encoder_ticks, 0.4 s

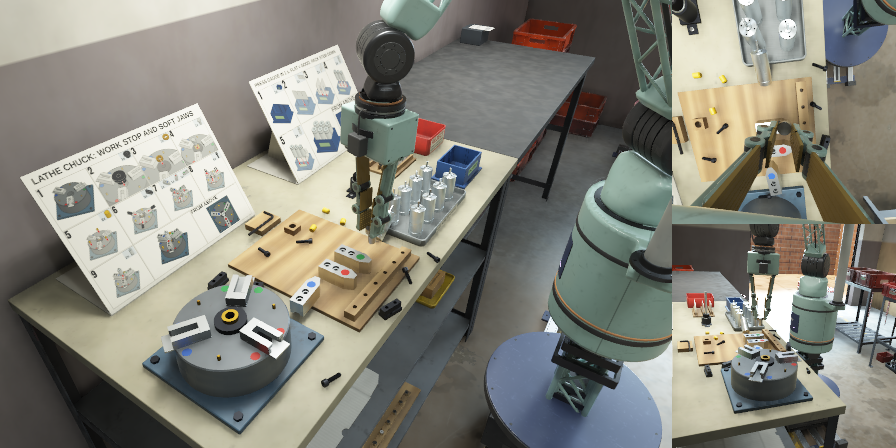R joints -43 27 122 2 30 145, 483 427 131, 1 3 -100, -97 24 0, 25. Torso joints 77. Base. Camera 94 1133 701, 45 -67 -58, -83 -56 1
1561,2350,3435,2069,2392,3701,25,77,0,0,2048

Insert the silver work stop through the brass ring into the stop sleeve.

1551,2355,3413,2070,2408,3699,13,77,0,0,2048
